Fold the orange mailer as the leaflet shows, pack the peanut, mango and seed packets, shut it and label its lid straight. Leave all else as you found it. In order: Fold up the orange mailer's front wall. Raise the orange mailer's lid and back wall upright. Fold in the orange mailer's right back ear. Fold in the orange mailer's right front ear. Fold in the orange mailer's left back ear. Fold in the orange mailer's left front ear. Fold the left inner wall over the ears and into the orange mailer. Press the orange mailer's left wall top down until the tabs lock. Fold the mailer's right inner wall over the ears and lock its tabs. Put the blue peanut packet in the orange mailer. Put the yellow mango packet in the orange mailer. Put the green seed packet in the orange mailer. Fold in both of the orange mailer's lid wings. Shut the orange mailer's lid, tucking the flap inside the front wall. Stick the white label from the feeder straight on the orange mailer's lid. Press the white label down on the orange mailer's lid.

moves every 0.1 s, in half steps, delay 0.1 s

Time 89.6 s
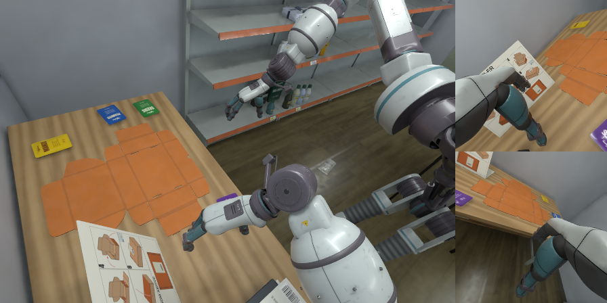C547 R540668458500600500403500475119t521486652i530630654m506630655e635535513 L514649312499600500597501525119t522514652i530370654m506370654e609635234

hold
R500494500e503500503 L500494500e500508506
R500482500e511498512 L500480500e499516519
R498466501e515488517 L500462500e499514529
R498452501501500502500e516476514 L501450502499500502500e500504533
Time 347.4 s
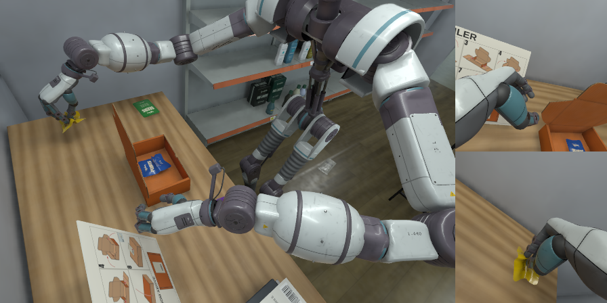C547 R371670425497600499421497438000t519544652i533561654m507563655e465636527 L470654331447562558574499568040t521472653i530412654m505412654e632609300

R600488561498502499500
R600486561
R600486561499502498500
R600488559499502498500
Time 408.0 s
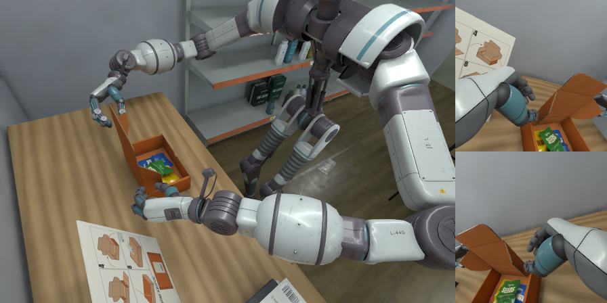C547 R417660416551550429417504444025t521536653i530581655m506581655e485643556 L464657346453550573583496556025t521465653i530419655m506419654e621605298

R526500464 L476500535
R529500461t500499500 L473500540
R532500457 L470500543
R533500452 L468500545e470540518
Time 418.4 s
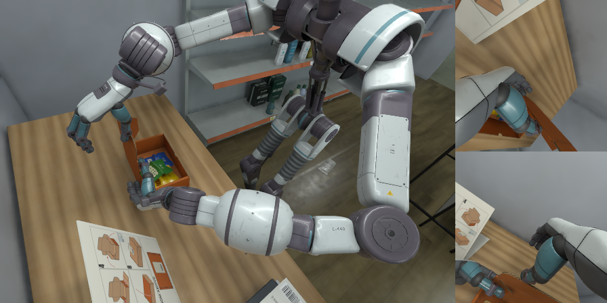C547 R437627361495600496417493444067t521515653i530602654m506602654e451614486 L449665362444500583530407520084t519494653i530390655m506388654e601620305

R538528525509500487500
R530544521511500485500
R518558514512500484500t500493500e507516502
R510564506512500484500t500491500
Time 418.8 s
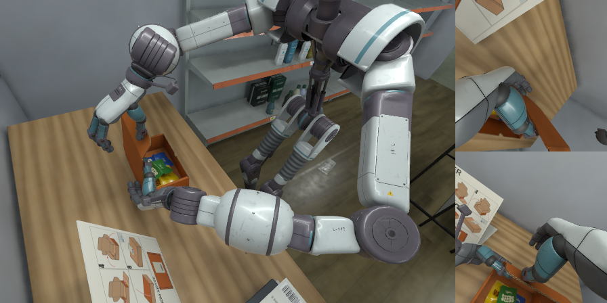C547 R445632366503600502417504444062t521520653i530602654m506602654e452618487 L449665363444500583531407521087t512496652i530388655m507388654e601620305

R502566501512500484500t500490500
R498558501509500487500t500491500 Li500499500
R498536499504498493500 Lt509500501
hold
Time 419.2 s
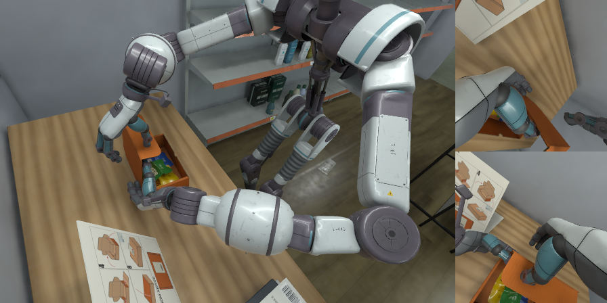C547 R447643368515598510418518445071t521511653i530602654m506602654e453621486 L449665362444500583531407521087t516496653i530388655m507388655e601620305

Rt500501500
Rt500502500
R500504500t500503500
R500502500501502502500t500504500i500498500m500498500 L501500498498502501500
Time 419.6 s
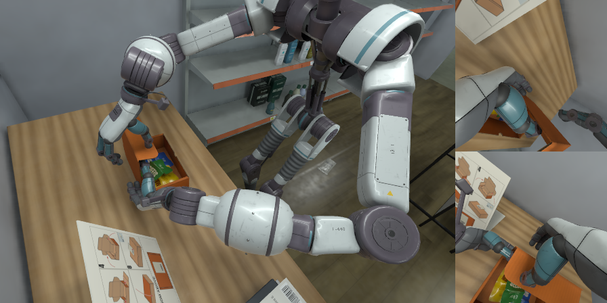C547 R447645368516598511419520444073t521508653i530602654m506602654e454621486 L449665362444500583531407520088t519495653i530388655m506387655e601620305

R499498504499506504500t500507500i500494500m500495500 L508502492491506513500
R502496508497508505500t500510500i500491500m500491500 L514504484485508522500
R514504513t500512500i500490500m500490500 L521506478486504524500
R522510515t500512500i500495500m500495500 L525504475487500520500t501501500
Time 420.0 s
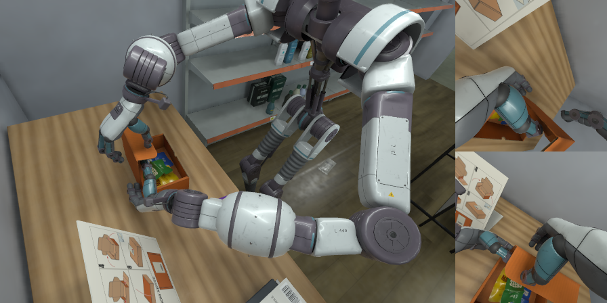C547 R448644369515598509417518448059t521515653i530595654m506595654e454622488 L451665360447500585541413526089t520496653i530388655m506387654e606622306

R525516518500502500500t500510500i500496500m500496500 L524506473489496515500
R525518518t501505500i500496500 L524506471493490512500t501501500
R523520517502500499500t501507499i500493499m500496499 L521506468498482507500t501500500
R523520517t500501500i500498500m500499500 L519506470501474502500e531468484
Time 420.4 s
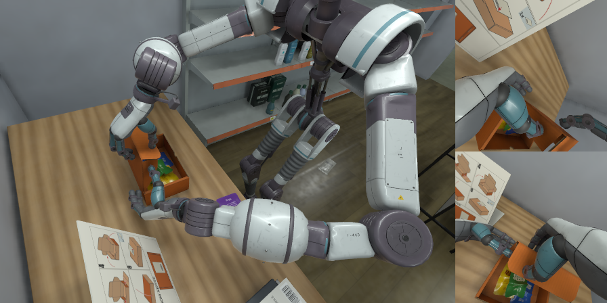C547 R453646372515598509416518448045t521524653i530589654m506590654e455624490 L456666355444500583549419533089t521497653i530388655m506387654e612623306

R525522516503500495500 L512504474503472497500e520464482
R522522515504500493500 L506504482506474492500e515488494
R510516508t500503500i500496500m500496500 L489506490513482486500e500514506
Ri500496500 L476506496518490483500
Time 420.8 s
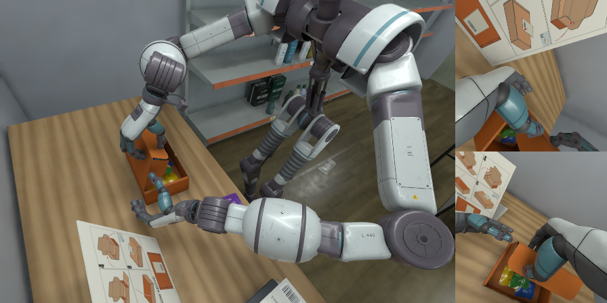C547 R458649375518598511417521448044t522524653i530588654m506589654e456627492 L458667349430500571541418540089t522497653i530388655m506387654e617618303

Rt500505500m500497500 L467508507516502483500
R500506500 L462508520514514484500
R507510504497500505500i500498500m500499500 L456506530514522484500
R513514509492500510500t500503500i500499500e502506522 L454504537516524481500
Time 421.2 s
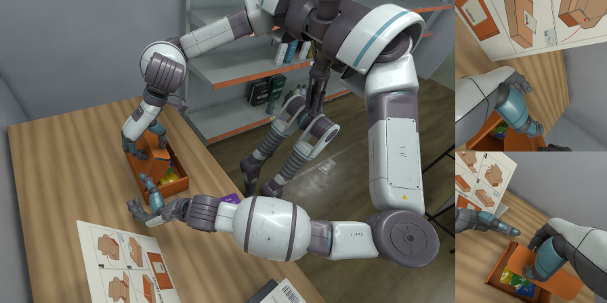C547 R459650376518598511417522449043t522523653i530586655m506587655e456627493 L451668351432500573530409528089t522497653i530388655m506387654e607622306

R516516512491500513500 L455504541517522479500
R516516512491500515500t500502500i500501500 L455500541518518475500
R515516511491500515500m500501500 L455502543520516472500
R515516511491500515500t500502500 L457500540516514475500
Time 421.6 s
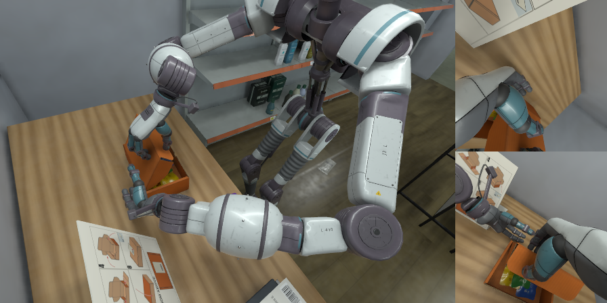C547 R462652378510599506416511448043t522522654i530586655m506586655e457628497 L443669359442500581519403513089t522497653i530388655m506387654e594624309

R515518511491500513500 L474502525509508485500e449492511
R515514509493500512500t500501500
R510510506496500507500
L501500498500500500500
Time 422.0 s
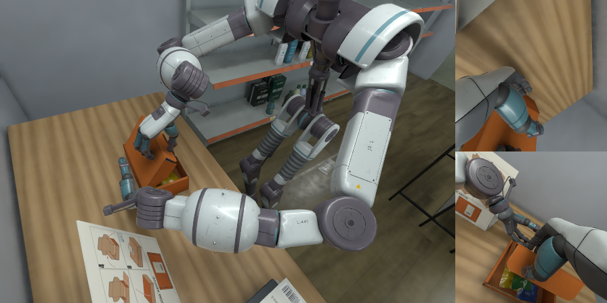C547 R464654379500600500415500447045t522522654i530587655m506587655e458631501 L437669365447500585508400505089t522497653i530388655m506387654e583623312

R498504499
hold
hold
Rm500499500
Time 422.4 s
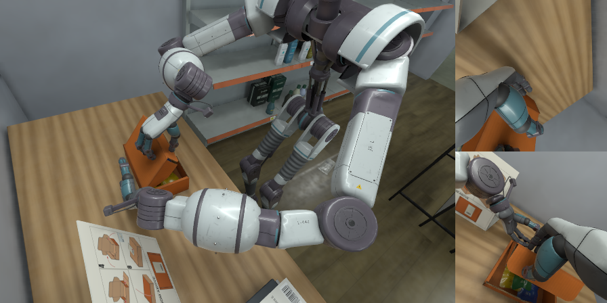C547 R465654380499600499415499447046t522521654i530587655m506588655e459631502 L438669365447500585508400505089t522497653i530388655m506387654e583623312

hold
Li500499500
L500504500t500496500i500503500m500504500
L502508501t500493500i500506500m500507500
L503510503t500490500i500510500m500510500
L503510503t500489500i500510500m500511500
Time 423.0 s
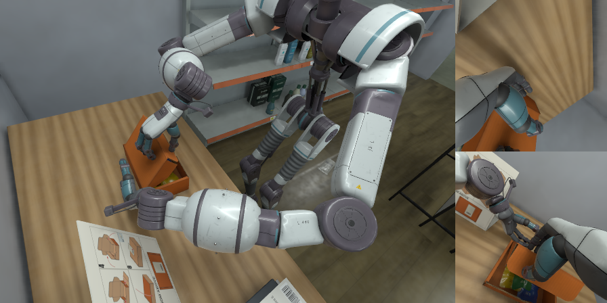C547 R465654380499600500415499447046t522521654i530587655m506587655e459631502 L438670365447500585508400505076t522491653i530394655m506394655e583624312

R505512505496500507500 L503510505t500489500i500511500m500511500
R516524512488500518500 L503512505t500490500i500510500m500505500
R523534517484500525500 L503510505t499498500i500505500m500505500
R523538519482500527500e519524543 L503508503t499498500i500503500
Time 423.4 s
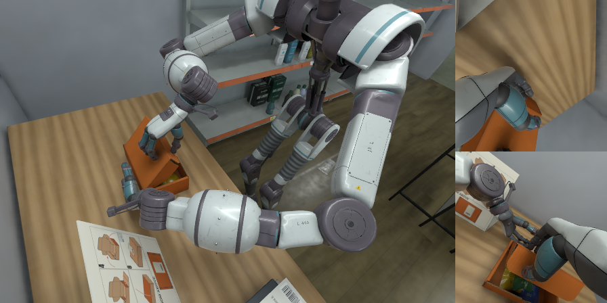C547 R468658381489599493416487448046t522521654i530587655m506587655e461635507 L439673366447500585508400505054t522479653i530406655m506404655e584625313

R521542517482500527500e521524540 L503510503t500501500i500502500m500501500
R520544513484500527500t499503499e524528537 L503512503t500495499i500505499m500501499
R515534509489500520500t499504499i500499500e519522526 Lt500499500i501500500m500501500
Rt499506499 L500502500t500499500i501500500
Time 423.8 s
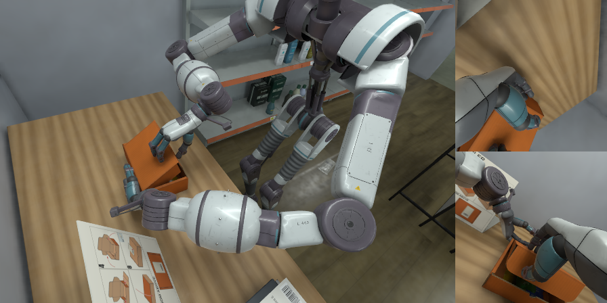C547 R471664384473595483420468450048t522520653i530587655m506588655e464638512 L440674367447500585508400505049t521477653i530409654m506406654e584626313

Rt500509499i500497499 Li500498500
Rt500509499m500498499 Lt500499500
Rt500509499
R498504499498500501500 Lm499500500
